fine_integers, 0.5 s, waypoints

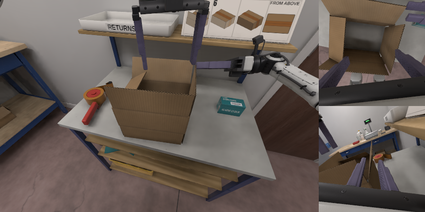R 617 -131 1056, 7 99 -9, 85 -11 -51, 34. L 486 -7 1133, 3 -4 -100, 17 -98 5, 128. Base. Head 3 46. Camera 151 4 1295, 70 4 -72, 5 -100 0
61750,-13109,105619,-15314,-7995,-8341,3396,48640,-745,113335,30831,2722,343,12782,0,0,0,512,7983

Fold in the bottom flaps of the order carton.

61730,-13129,105701,-15317,-8000,-8349,3396,47568,-5240,113615,32763,-2546,5799,12782,0,-1,-2,515,7984
